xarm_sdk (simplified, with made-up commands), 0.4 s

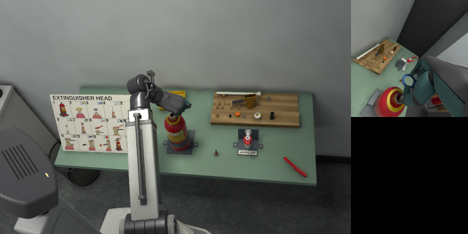R 545 49 286, 11 0 -99, 8 -100 1, 12, tips 17 24 104, 17 70 105, 6 33 73, -8 28 67, -16 31 59. Base. Camera -228 -378 1557, 48 28 -83, 29 -95 -15
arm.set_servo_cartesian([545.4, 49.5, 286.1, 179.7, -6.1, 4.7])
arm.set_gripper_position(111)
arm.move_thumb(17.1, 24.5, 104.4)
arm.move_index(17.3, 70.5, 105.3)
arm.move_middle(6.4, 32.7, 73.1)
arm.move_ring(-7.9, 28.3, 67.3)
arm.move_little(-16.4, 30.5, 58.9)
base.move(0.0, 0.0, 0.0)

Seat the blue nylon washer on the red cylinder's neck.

arm.set_servo_cartesian([536.0, 83.0, 259.0, 180.3, -5.4, 2.6])
arm.set_gripper_position(0)
arm.move_thumb(17.4, 28.1, 102.7)
arm.move_index(17.8, 65.6, 103.3)
arm.move_middle(6.4, 32.2, 73.8)
arm.move_ring(-8.2, 28.3, 66.4)
arm.move_little(-15.8, 30.8, 60.5)
base.move(0.1, 0.0, 0.0)
